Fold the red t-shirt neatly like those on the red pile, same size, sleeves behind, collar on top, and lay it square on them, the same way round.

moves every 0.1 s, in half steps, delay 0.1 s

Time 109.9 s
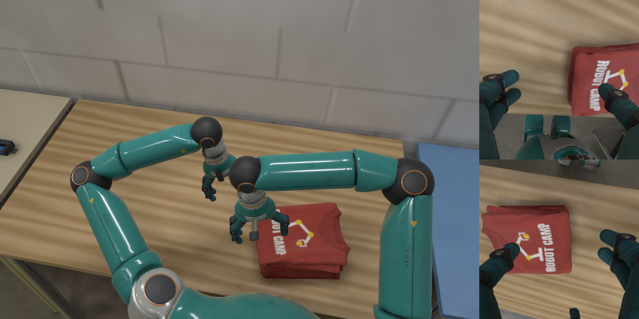C549 R512705366514599500401514500093t500444646i512555647m488555647e575644356 L491713402522598500598478499092t500555646i512446647m488446647e409681387

R575462490500504514500t500497500i500503500m500503500e601498466 L470490503500508507500t500503500
R582470490499506516500t500494500i500506500m500506500e603508463 L468488502500508507500t500504500i500496500m500496500
R585478489498506515500t500497500i500503500m500503500e605516457 L467488503500508507500
R586486490499504509500t500495500i500506500m500506500e592518454 L467488503500508507500t500505500i500495500m500495500
R589492489i500503500m500503500e581520454 L465488504500508507500t500503500i500497500m500497500
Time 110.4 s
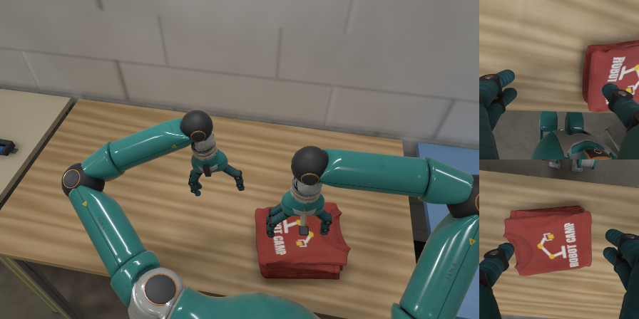C549 R533697363500600500400500504105t500438646i512561647m488561647e603644346 L482710403516599500598484492101t500560646i512441647m488441647e406679384

R590492488498502499500t500495500i500505500m500505500e573520451 L465488504502508508500t500505500i500495500m500495500
R592494489e569520446 L465488504502508508500t500503500
R592496489t500496500i500504500m500504500 L466488505500508507500t500505500i500494500m500494500
R589496489501502498500i500503500m500503500 L467490503499508509500t500503500i500497500m500497500
R586496490t500496500i500504500m500504500 L467490503500508507500t500505500i500495500m500495500
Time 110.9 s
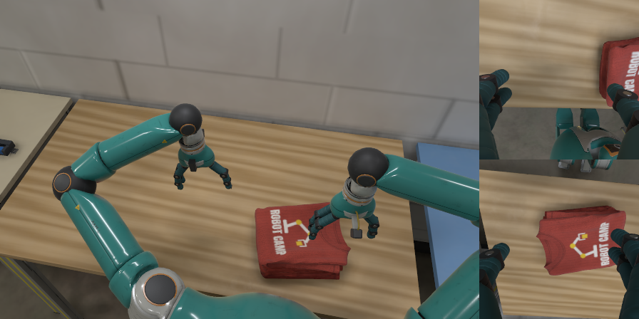C549 R558696360499600500400499506118t500432646i512567647m488567647e624650332 L473706404509600500598491484115t500567646i512434647m488434647e402677381

R585496489i500503500 L469488504500506507500t500503500
R582496490498502499500t500497500i500503500m500503500 L470490503500506507500t500504500i500496500m500496500
R576498491t500497500i500503500m500503500e531520442 L473492502501506506500t500503500m500497500e490486486
R569498491 L476492501501506506500t500503500i500497500m500497500e491484485
R562498491t500498500i500502500m500502500 L478492501501506506500t500503500i500497500m500497500
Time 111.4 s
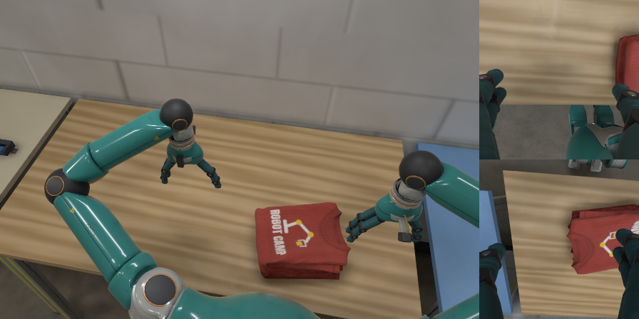C549 R580695357499600500400499507126t500426646i512573647m488573647e636658315 L464704405503600500598497478126t500573646i512429647m488428647e399676377

R556500493 L480492502500504504500
R548500495501502498500 L483494504500504504500
R528500496
hold
hold
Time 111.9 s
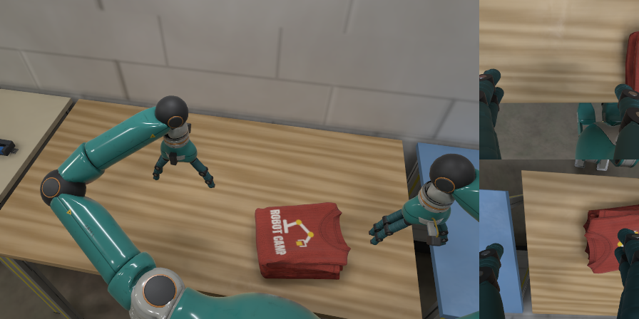C549 R592695355500600500400500508126t500425646i512574647m488574647e641662305 L460702405500600500597500475126t500575645i512426647m488426647e398674376

L500500500
R497502501
R492512497498498499500
R486526496496498500500
R481538493496496500500
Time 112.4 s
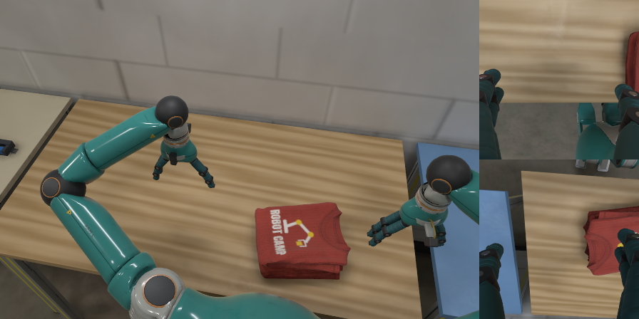C549 R590697355500600499400500507126t500425646i512574647m488574647e641663306 L460702405500600500597500475126t500575646i512426647m488426647e398674376

R478544491496496500500
R475548491496496502500
R475554491494494501500
R476558492494494501500
R478562493494494501500
